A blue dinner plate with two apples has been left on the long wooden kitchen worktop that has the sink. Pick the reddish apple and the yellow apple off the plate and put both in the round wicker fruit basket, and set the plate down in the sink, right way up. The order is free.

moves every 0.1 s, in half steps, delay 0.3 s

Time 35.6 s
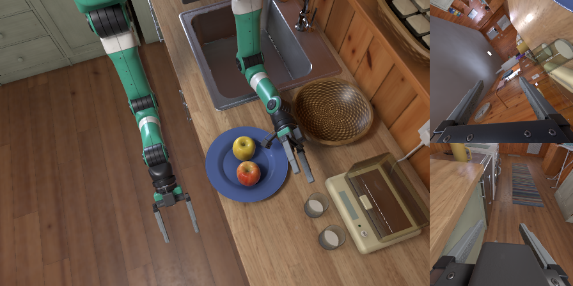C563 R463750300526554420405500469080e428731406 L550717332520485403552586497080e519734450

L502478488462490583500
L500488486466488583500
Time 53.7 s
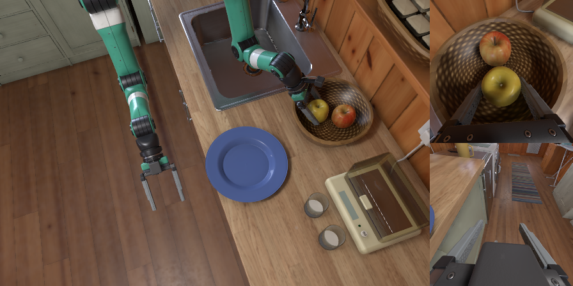C563 R451750324526554420405500469080e416731430 L578753403558579478465500406079e516731463

R502480490463500512460 L489448504497500493500
R500466490443498523460 L485422506498500489500
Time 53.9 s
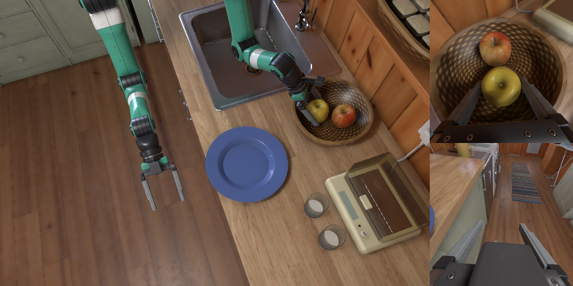C563 R451750324526554420405500469080e416731430 L578753403558579478465500406080e516731463

R503452492428494531468 L490408500498500488500
R510444504421484535500 L513404482500498490500
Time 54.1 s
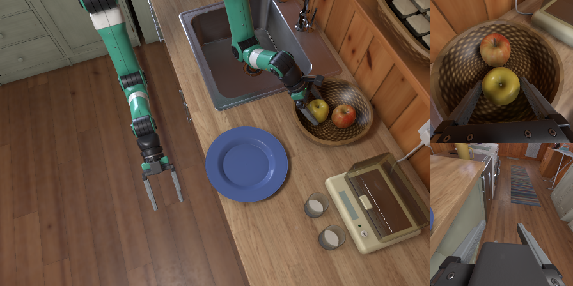C563 R451749323525549417405496469063e416731430 L577750403559578478465500406080e515731462

R518444515423478536500 L536412467503496492500
R517458519442478529500 L540436466505496497500
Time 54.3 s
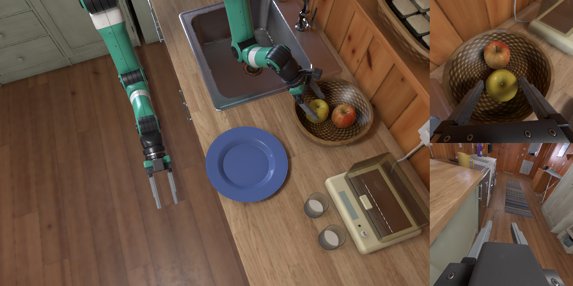C563 R451746322522535409406483470034e416732434 L576742404561576477465500406080e515731461

R513474516464484518500 L530462477504496499500
R506482511478490511500 L523482486504498501500
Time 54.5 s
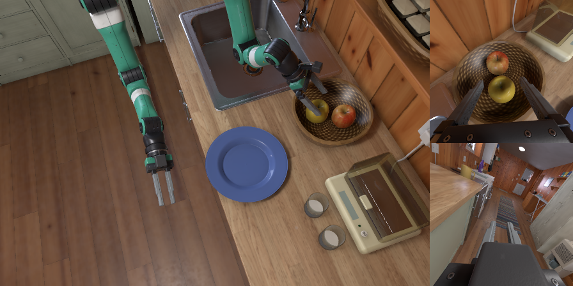C563 R452741322524514404411464472024e415733438 L577733402564573477465501406080e517729457

R509488508484490510500 L521486485504498501500
R511490508486490510500 L521488485
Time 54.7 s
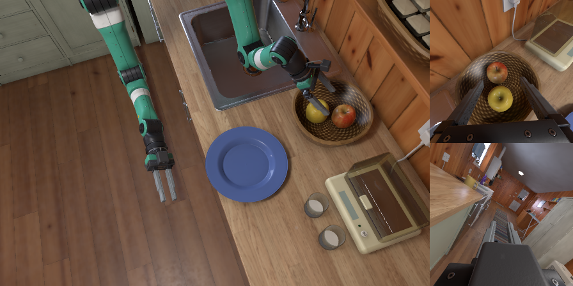C563 R454737324530500405417452474024e414734440 L581728399565573479467503406080e520725450

R511490510486490510500 L519488485502498500500
R509490510486490510500 L518488487502498500500
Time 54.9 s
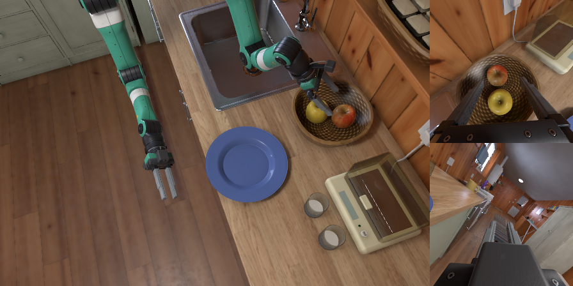C563 R455736325533495406419447474024e413734441 L583726398565574481467504406080e522723447

R509490510486490510500 L519486485502498500500
R510488512484488511500 L521484483502498500500
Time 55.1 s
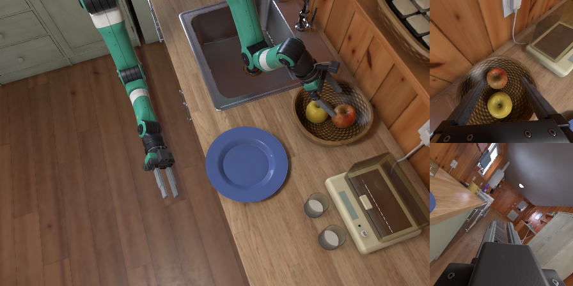C563 R456735326536492407422443474024e413734441 L585725396565574482468505405080e524721445

R522478524470476521500 L542472468506498501500
R538470539456460533500 L565454450510496502500
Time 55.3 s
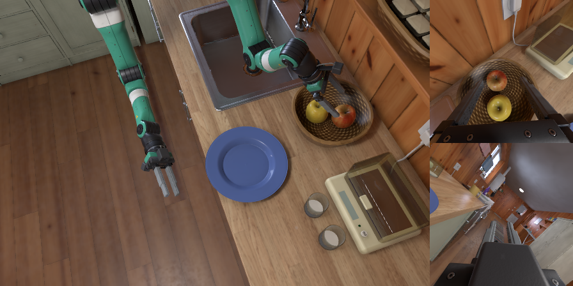C563 R457734327539489409424440474024e413734441 L586724395565574483469506405080e525719443

R550470553450446542500 L582442437512494502500
R551478561452440547500 L584440437512494502500
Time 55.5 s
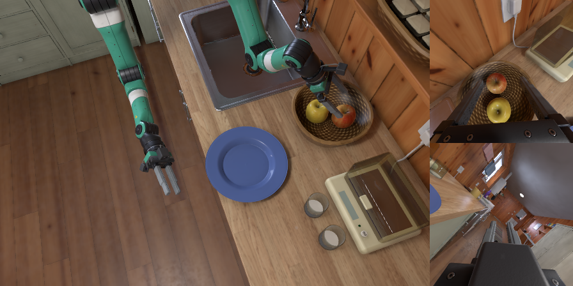C563 R458733328543486411428435475024e413734441 L588723393565575484469506405080e526717441

R546488564457436552500 L570450447508496501500
R536498563462436555500 L553462460506496501500
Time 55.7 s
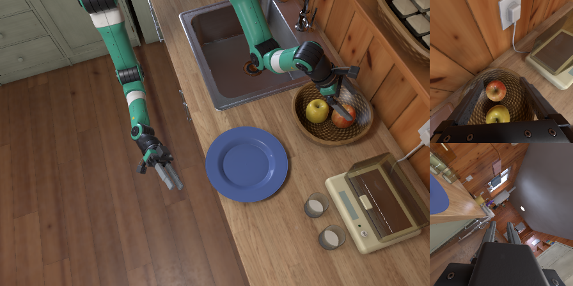C563 R462730332557479420440424476024e412734440 L595718388564576488471510405080e530712436

R526508563468436558500 L531478475
R516516561472436560500
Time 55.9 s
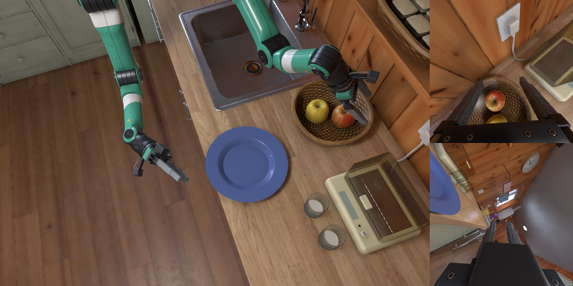C563 R466728338574479436457412479024e411733438 L603713382564577493473514405080e536701430

R506520562477436563500
R498522559483438564500
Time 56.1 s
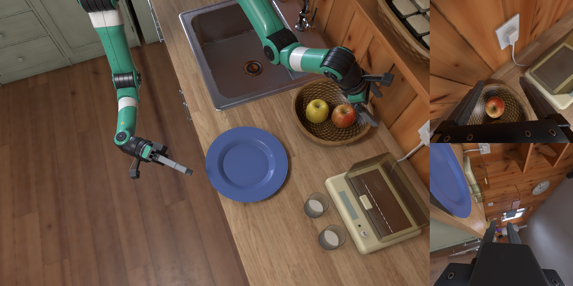C563 R470728343588487454477404483024e410732433 L607710379564577495474515405080e539693426

R494518548488448557500
R494514536490462545500
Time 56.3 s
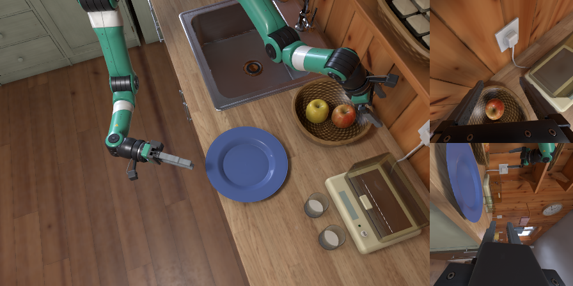C563 R471730349596502473499401488024e409731427 L608709378564577495474515405080e540689425

R496506522496476526500
R498502510498490512500
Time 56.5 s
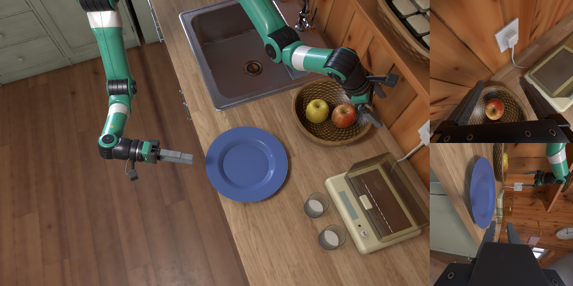C563 R471732355597521491520402495024e409728421 L608709378564577495474515405080e540690425

hold
hold
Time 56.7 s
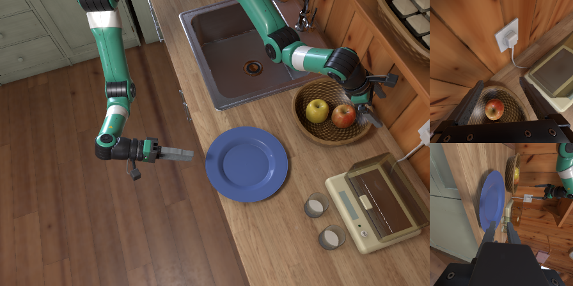C563 R470733357594533501533406500024e409725416 L608709378564577495474515405080e540690425

hold
hold
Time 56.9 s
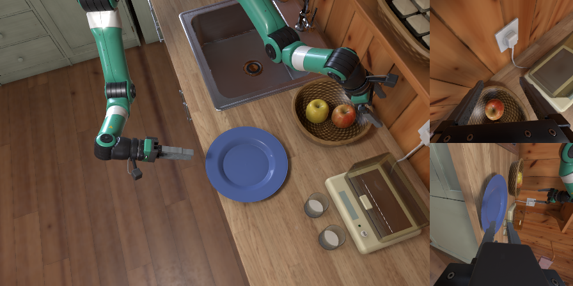C563 R470733358593536503536407501024e409724414 L608709378564577495474515405080e540690425

hold
R500498498
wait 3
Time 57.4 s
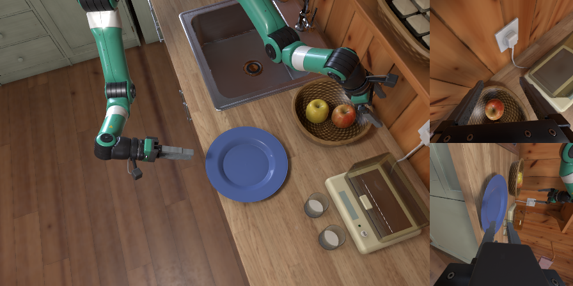C563 R470733358593536503536407501024e409724414 L608709378564577495474515405080e540690425

R504526501501500494500
R506552501500500488500
R512580504501500484500
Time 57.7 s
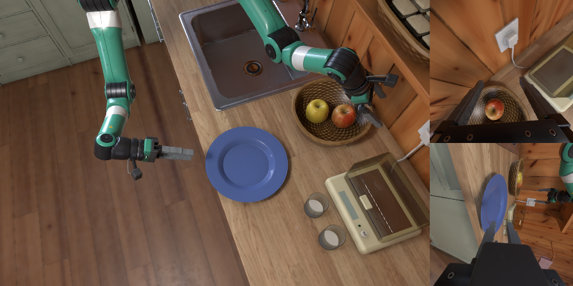C563 R470733358593536503536407501024e410724414 L608709378564577495474515405080e540690425

R517588505501500482500
R532576505500500486500
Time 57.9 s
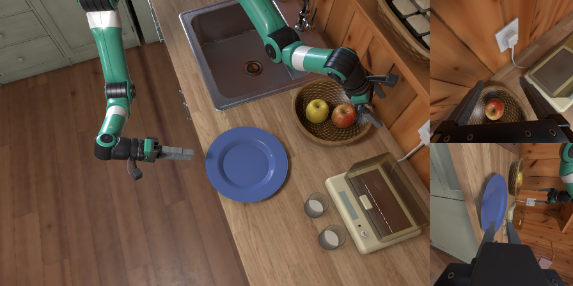C563 R471734358594535503535406501024e410724414 L608709378564577495474515405080e540690425

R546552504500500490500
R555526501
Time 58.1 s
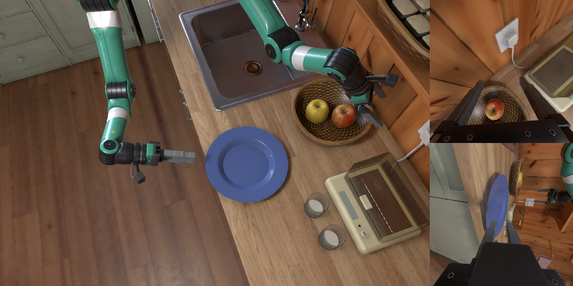C563 R471741358595530504530405501024e409725415 L608709378564577495474515405080e540690425

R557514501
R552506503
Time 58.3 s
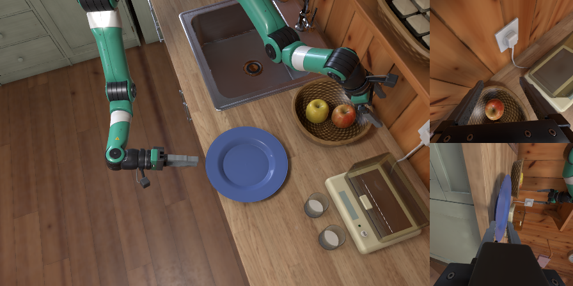C563 R474749359597524504524403501024e410725415 L608709378564577495474515405080e540690425

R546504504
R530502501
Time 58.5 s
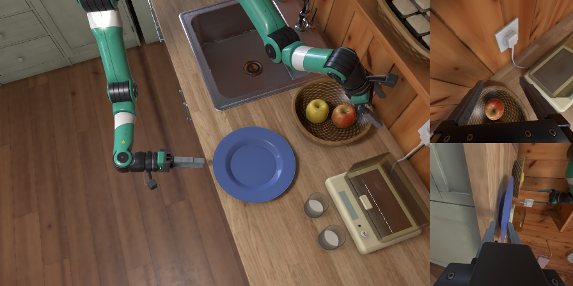C563 R479752359597522504522402501024e412724414 L608709378564577495474515405080e540690425

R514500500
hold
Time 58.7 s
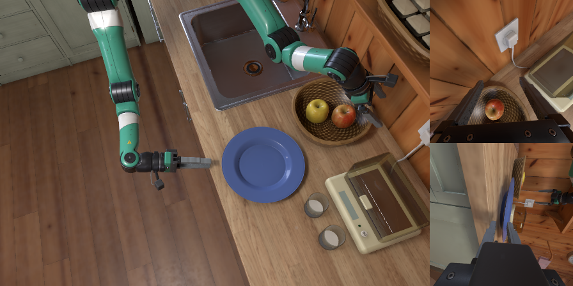C563 R484752359597522504522403501024e414724413 L608709378564577495474515405080e540690425

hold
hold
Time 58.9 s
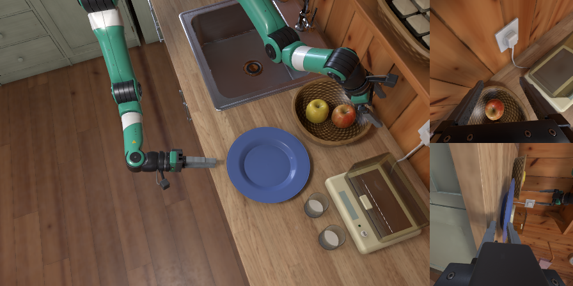C563 R488753359597523504523403501024e416724413 L608709378564577495474515405080e540690425

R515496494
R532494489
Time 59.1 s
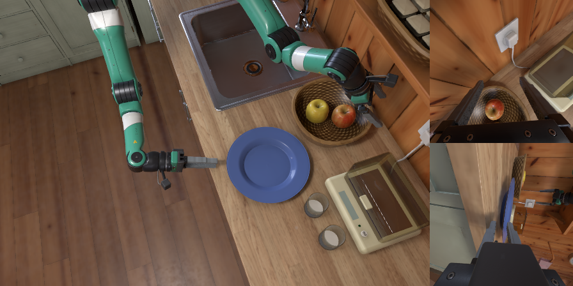C563 R488753359597523504523403501024e416723413 L608709378564577495474515405080e540690425

R546494491
R549500498
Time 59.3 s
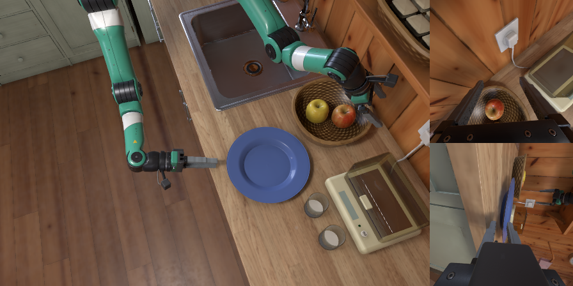C563 R488753359597523504523403501024e416724413 L608709378564577495474515405080e540690425

R550504502
R550504502
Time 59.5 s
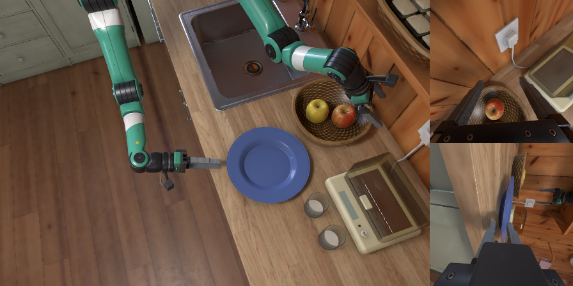C563 R492752358597523504523403501024e417723412 L608709378564577495474515405080e540690425

R548504502
R540502501
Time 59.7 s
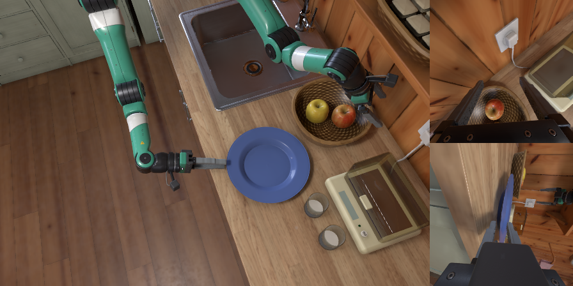C563 R496752358597523504523403501024e419721411 L608709378564577495474515405080e540690425

R526502500
hold
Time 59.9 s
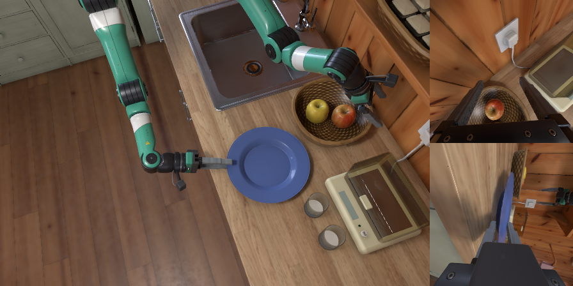C563 R501752358597523504523403501024e422720410 L608709378564577495474515405080e540690425

hold
hold
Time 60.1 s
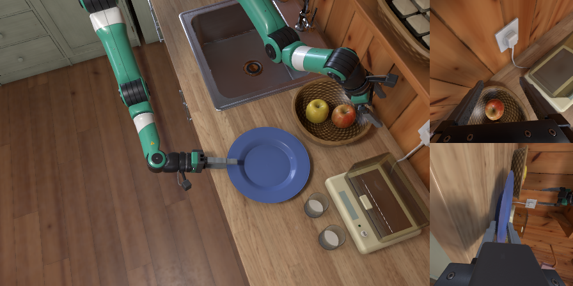C563 R505752358597523504522403501024e424719409 L608709378564577495474515405080e540690425

hold
hold
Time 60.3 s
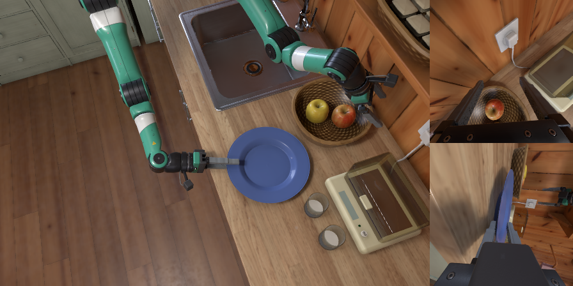C563 R505752358597523504523403501024e425718408 L608709378564577495474515405080e540690425

R500500500500500500476
hold
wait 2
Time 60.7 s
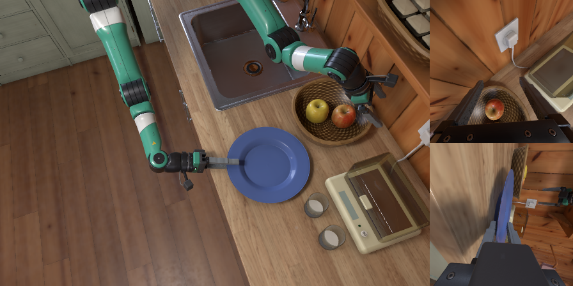C563 R505753358597523504523403501024e425719408 L608709378564577495474515405080e540690425

R496490497
R489474492
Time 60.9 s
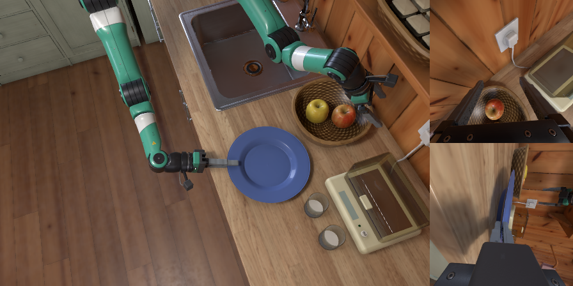C563 R505753358597523504523403501003e424719408 L608709378564577495474515405080e540690425

R482454487
R481434483
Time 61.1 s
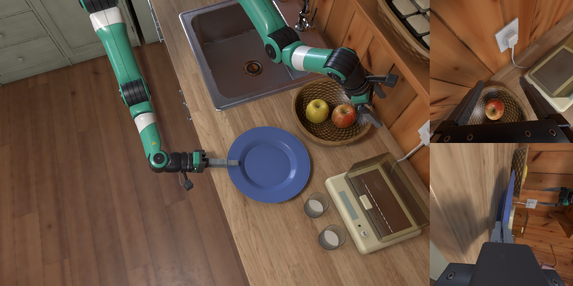C563 R505753358597523504523403501003e424719408 L608709378564577495474515405080e540690425

R484416485
R489402490
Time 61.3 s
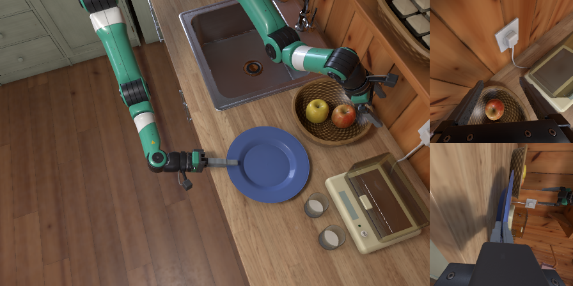C563 R504750358597524504524403501003e424719409 L608709378564577495474515405080e540690425

R491408494
R493422493
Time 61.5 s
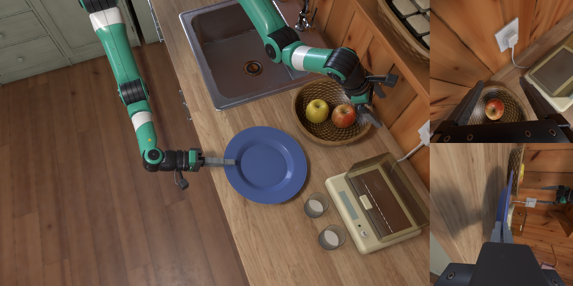C563 R502745356596526504526403501003e423720409 L608709378564577495474515405080e540690425

R497448495
R500470498
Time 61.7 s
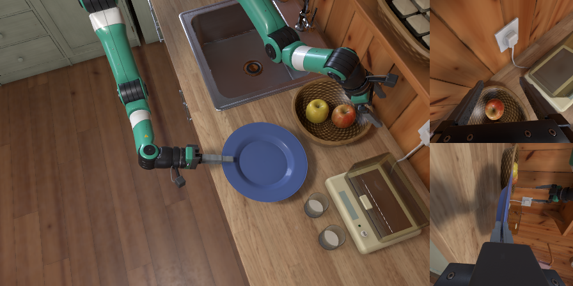C563 R501736355597526504526403501003e422720409 L608709378564577495474515405080e540690425

hold
hold
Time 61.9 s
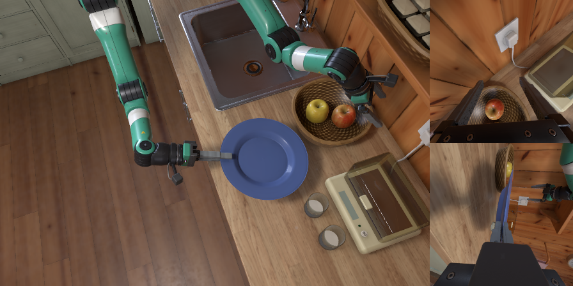C563 R500730355597525504525403501003e422719409 L608709378564577495474515405080e540690425

R500496500
hold
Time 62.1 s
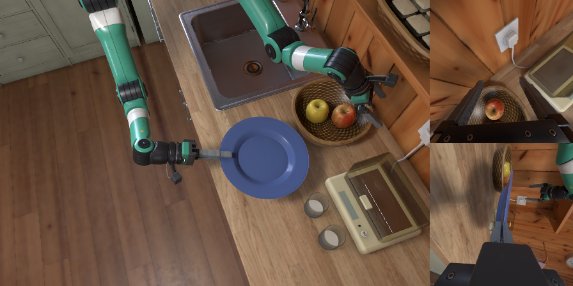C563 R500728354597525504525403501003e422719408 L608709378564577495474515405080e540690425

R504496515501498494500
R509496540501490496500
R518494576501482496500
R525492608499474496500
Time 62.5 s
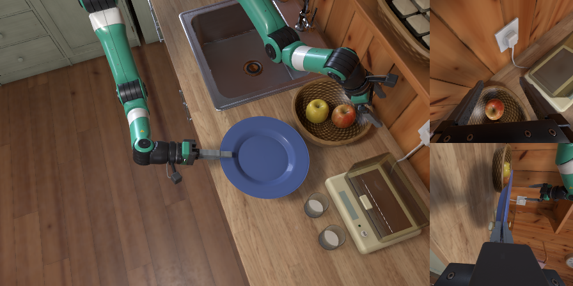C563 R500728354597525504525403501003e422719408 L608709378564577495474515405080e540690425

R529492627499470496500
R530492635501466496500
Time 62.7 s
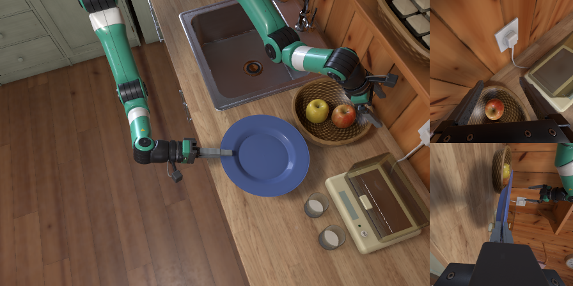C563 R501728357597525506525403501003e422720410 L608709378564577495474515405080e540690425

R530492635501466496500
R530490635501466496500
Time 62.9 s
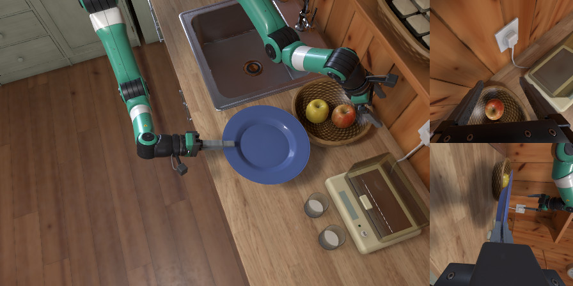C563 R503727366596526513526403504003e423722413 L608709378564577495474515405080e540690425

R528492635500466498500
R526492634500466498500
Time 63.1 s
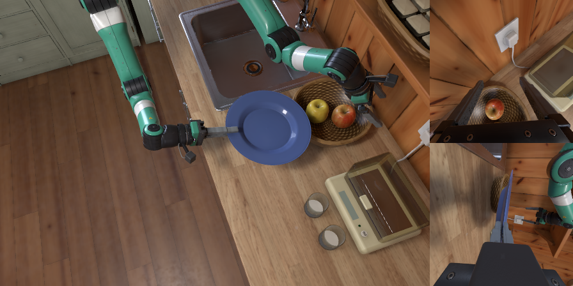C563 R506727378594527523526404507003e424724417 L608709378564577495474515405080e540690425

R524496636500466498500
R522498635500464498500
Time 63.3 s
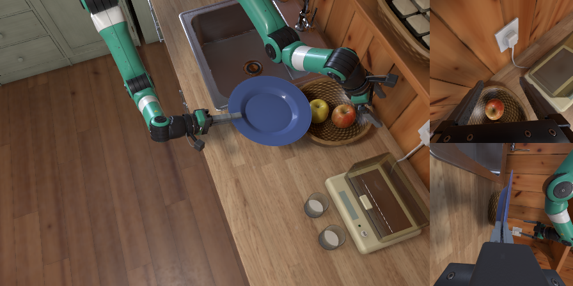C563 R509726391591527532526404510003e425726421 L608709378564577495474515405080e540690425

R518504635500462498500
R514508634500462500500
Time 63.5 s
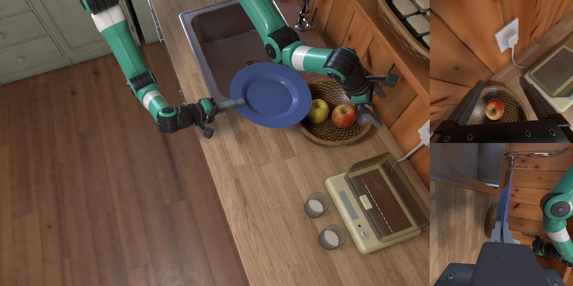C563 R512726403586529542526404513003e427727424 L608709378564577495474515405080e540690425

R510512635498462500500
R507516637498460502500
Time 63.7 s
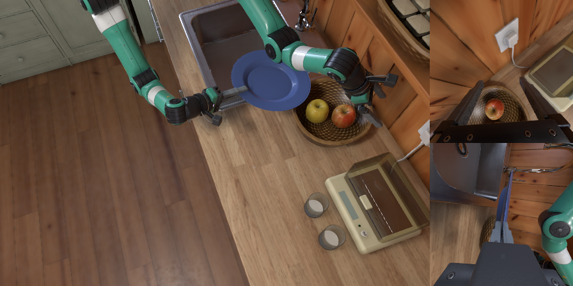C563 R514726416581530551525405517003e429728427 L608709378564577495474515405080e540690425

R504520634496458501500
R498526633495458503500
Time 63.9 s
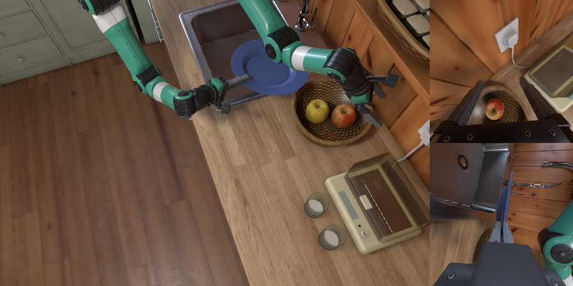C563 R516727428573532560524405521003e431728430 L608709378564577495474515405080e540690425

R494528631493458503500
R495532629493458503500
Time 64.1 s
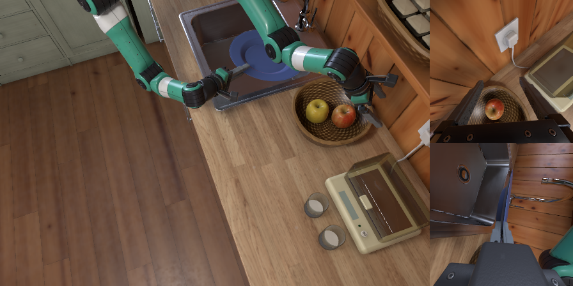C563 R516729441564534568523406526003e433728433 L608709378564577495474515405080e540690425

R496540621493460503500
R496552609495464503500
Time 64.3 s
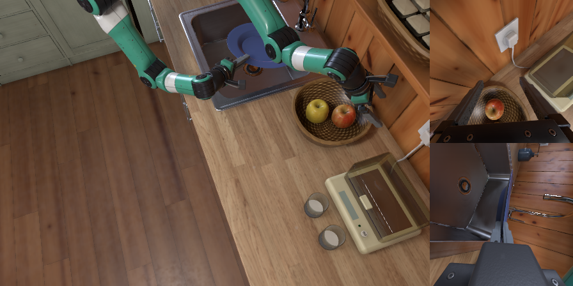C563 R517731453554538576521407532003e436728436 L608709378564577495474515405080e540690425

R497568591493470503500
R498582573493476503500
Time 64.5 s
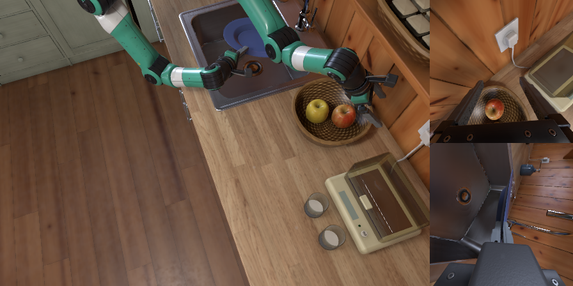C563 R516735465542542581518409538003e439727439 L608709378564577495474515405080e540690425

R499594553491482503500
R502600537493488503500
